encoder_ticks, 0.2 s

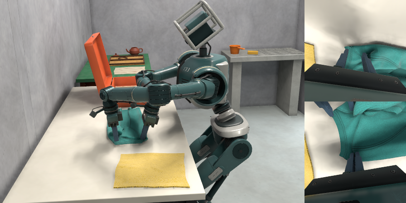R joints 83 -22 -91 80 -115 93 98, 349 207 18, 32 2 -95, 7 -100 0, 4. L joints 101 44 -107 93 -78 84 51, 474 223 32, -11 0 -99, 7 -100 0, 41. Torso joints 254. Base. Camera 370 1760 688, -4 -95 -31, -100 5 -3
2990,1798,1015,2961,738,3111,3157,4,3196,2547,828,3111,1162,3005,2632,41,254,0,0,2048

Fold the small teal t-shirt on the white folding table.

2987,1799,1010,2959,737,3109,3156,6,3201,2546,832,3112,1166,3012,2634,43,254,0,0,2048
